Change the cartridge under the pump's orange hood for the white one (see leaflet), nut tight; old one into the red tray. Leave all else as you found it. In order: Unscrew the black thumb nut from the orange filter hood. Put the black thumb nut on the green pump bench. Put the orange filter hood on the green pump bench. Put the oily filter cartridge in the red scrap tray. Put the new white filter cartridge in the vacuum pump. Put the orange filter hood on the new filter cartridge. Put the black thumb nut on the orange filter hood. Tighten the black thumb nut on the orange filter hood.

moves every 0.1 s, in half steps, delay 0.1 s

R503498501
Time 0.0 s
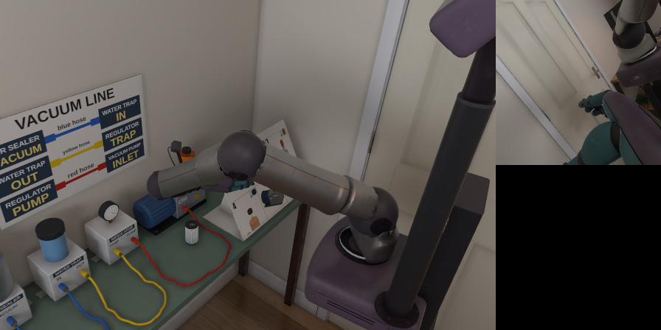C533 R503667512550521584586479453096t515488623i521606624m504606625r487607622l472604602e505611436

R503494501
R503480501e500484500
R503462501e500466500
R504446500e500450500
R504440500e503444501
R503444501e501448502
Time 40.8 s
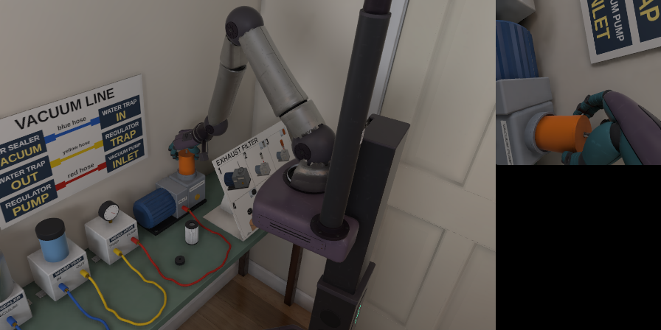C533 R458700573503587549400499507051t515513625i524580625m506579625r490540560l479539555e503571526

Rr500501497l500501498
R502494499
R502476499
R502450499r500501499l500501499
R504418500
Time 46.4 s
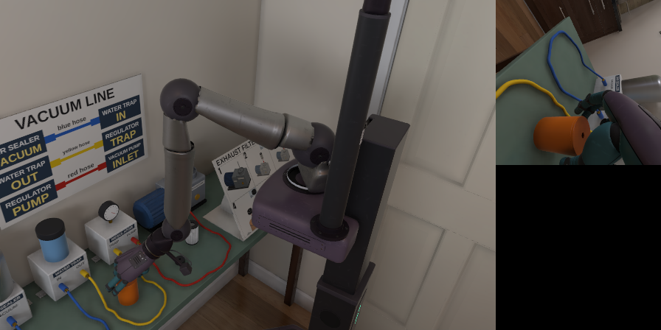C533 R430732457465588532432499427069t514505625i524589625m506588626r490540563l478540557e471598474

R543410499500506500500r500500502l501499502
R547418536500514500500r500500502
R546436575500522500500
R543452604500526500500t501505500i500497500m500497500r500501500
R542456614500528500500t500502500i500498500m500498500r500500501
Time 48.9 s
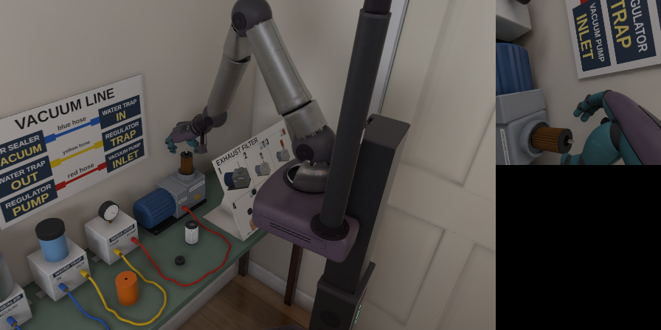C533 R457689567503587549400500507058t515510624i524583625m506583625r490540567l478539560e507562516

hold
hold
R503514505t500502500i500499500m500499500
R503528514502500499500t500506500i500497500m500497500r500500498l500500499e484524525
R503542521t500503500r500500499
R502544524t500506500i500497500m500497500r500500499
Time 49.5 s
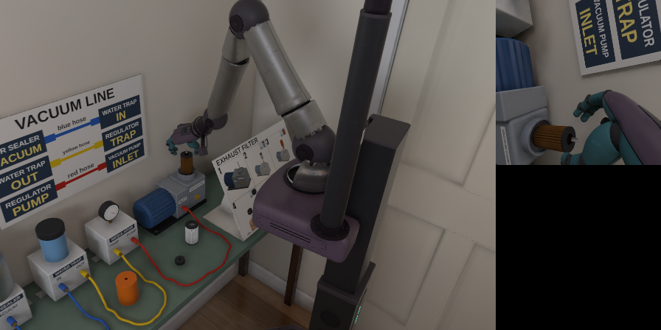C533 R457693568504587550400500507053t515513624i524581625m506581625r490540566l478539560e504566520

R503538521t500499500i500499500m500499500r500500501l501500500
R503530519t500506500i500497500m500497500r500500499l501500500
R505520513t500503500i500495500m500495500r500500501
R504512507t500504500m500495500
Rt500504500i500495500m500495500
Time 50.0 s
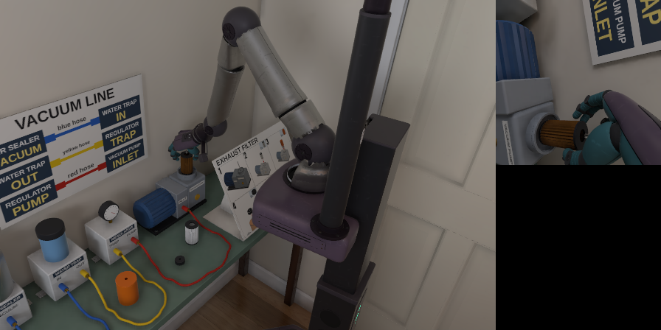C533 R458701573504586550400500507043t515518624i524576625m506576625r490540566l479539559e501571525

Rt500504500i500495500m500495500
Rt500499500i500495500m500495500
Rt500505499i500498499m500497499r500500499
Rt501514497i499495499m500495498r500500497l500500498
Rt502523495i499493498m500493497
Ri499492498r500500497l501500497
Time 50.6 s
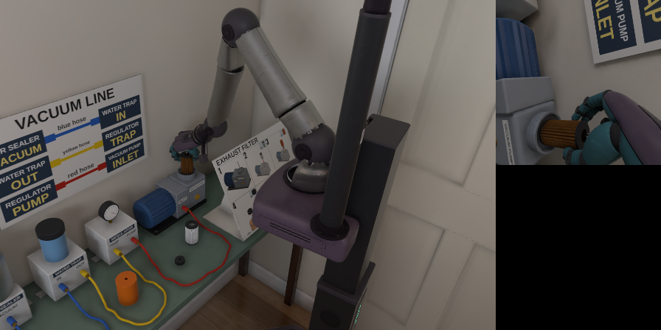C533 R458701573504586550400500507038t515520624i524573625m506573625r490540565l479539558e501571525

R502496499i499490498m500490497r500500497
R502476499i499489498r500500497l501501498
R502450499r500500497l500500498
R503416501r500500497l500500498
R504394500
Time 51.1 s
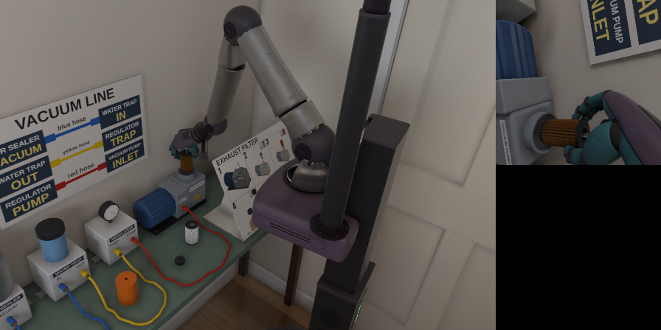C533 R458695573504586550400500507037t515521624i524573625m507573625r490540560l479539555e506566522

R505386502r500501497l500501498
R507396505500502500500
R518426520500512500500
R531460536500524500500r499501499l500501499
R544488551500536500500
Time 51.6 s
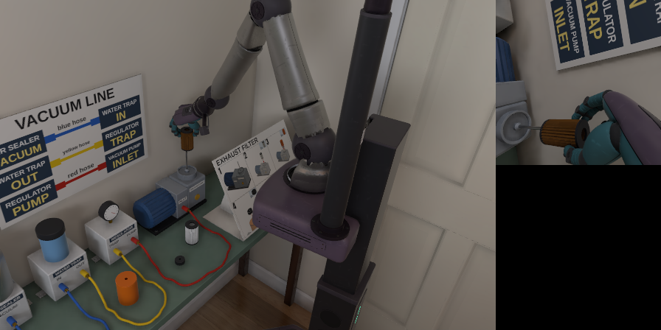C533 R460674575506586550401500511037t515521624i524573625m507573625r490541557l479540552e519555513

R553504560500542500500
R558510564500544500500r500501499l500501499
R559512566501544502500
R559512566503544501500
R559512566502544499500
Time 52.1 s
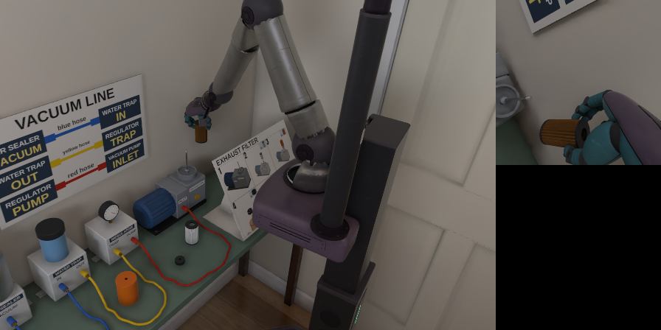C533 R472675589521587545410500543037t515521624i524573625m507573625r490542556l478542551e510558510

R559512566502544499500
R559512566500544500500
R559512566500544500500
R559512566502544499500
R559514566502544499500
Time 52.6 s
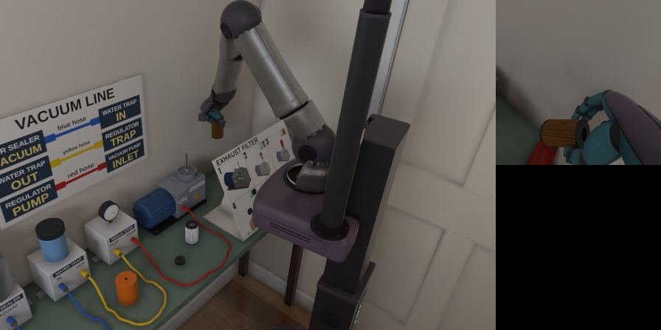C533 R486679604535587535430500571037t515521624i524573625m507573625r490542556l478542551e497567511

R556514565502544499500
R555516563502544499500
R553518560502542499500
R550522557500542500500
R549524555500542500500
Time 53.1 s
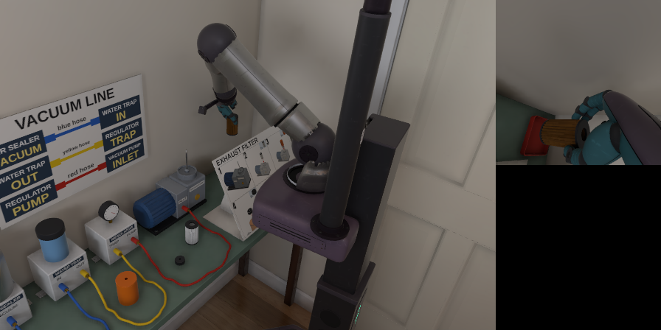C533 R498683618546586521458500591037t515521624i524573625m507572625r490542556l478542551e483584514

R550530557500534500500
R551536556502524499500
R556548561
R558560564
R556572565
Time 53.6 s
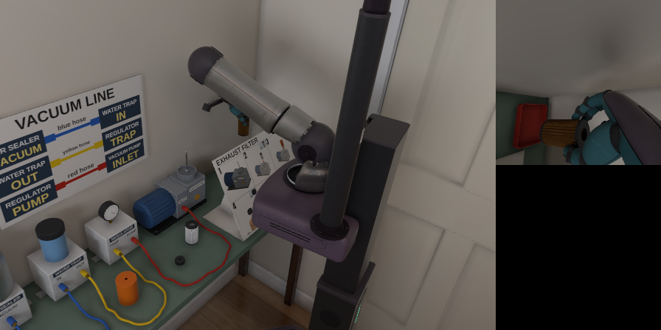C533 R510691631549586511478500598037t515521624i524573625m507573625r490542556l478542551e481599527

R551580561
R545586553
R539590547
R531588536
R521582522
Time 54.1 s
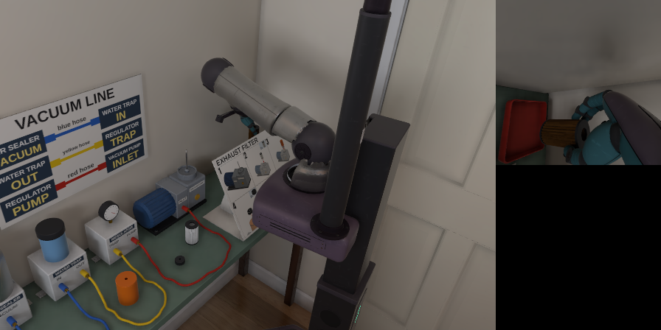C533 R520711645550586511478500598037t515521624i524573625m507573625r490542556l478542551e488615543

R510568510
R504552503
R502530499
hold
hold
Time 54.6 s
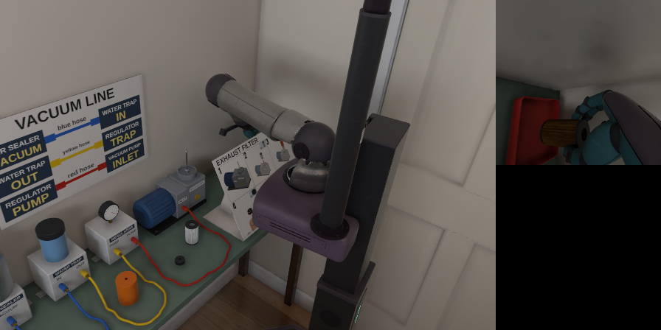C533 R522724647549586511478500598037t515521624i524573625m507573625r490542556l478542551e489624546

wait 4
R501498497
hold
hold
R501516497499500503500
R502536499498500505500
R502550499
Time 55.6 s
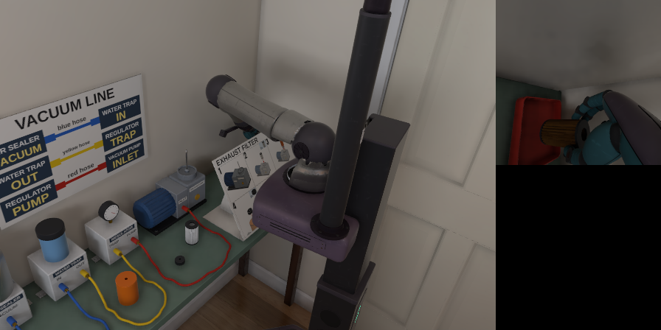C533 R522727647548587511478500598037t515521624i524573625m507573625r490542556l478542551e490626547

R502548499
R501538497501500502500
R501526497t501515497i499492499m499493498r500501500
Rt500505499i500497499m500497499
Rt500499500i500501500m500501500r500499500
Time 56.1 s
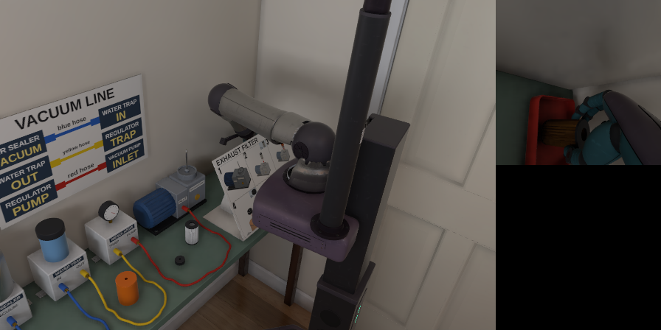C533 R522735647547588511478500598037t515521624i524573625m506573625r490543556l478542551e491632548

R501500497t500497500i500503500m501503500r500499500
Rt500495500i500505500m500505500
Rt500493500i500507500m500507500r500499504l501498502
Rt500495500i500505500l500499503
R502498499m500503500r500499508l501498506
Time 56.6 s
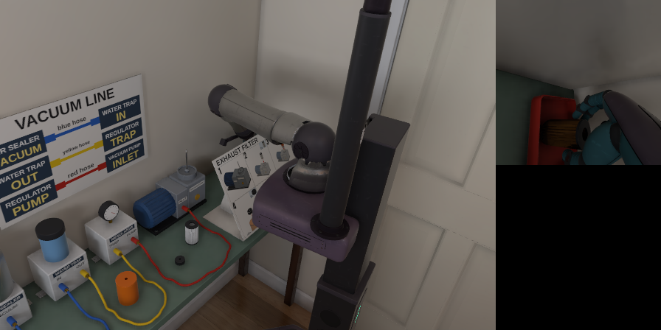C533 R522735647547588511478500598052t515513624i524580625m507580625r490541559l479540553e491633548

R502494499t500499500i500501500m500502500l500499505
R501474497t500499500m500501500l500499502
R499448494t500497500i500503500m500502500r500500502l500500502
R493416488m500502500
R488392482t500498500r500500501
